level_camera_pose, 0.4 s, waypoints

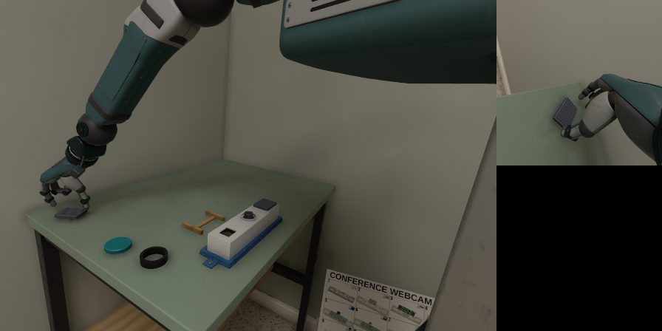R -436 297 591, 1 97 24, -100 0 3, 46, tips 15 5 124, 15 88 125, 6 43 74. Base. Camera 1133, 2 26 96, 100 -8 0
R391574398501597524400500503046t500500500i500500500m500500500 B500500500

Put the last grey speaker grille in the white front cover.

R392580398501597524400500503046m500500499
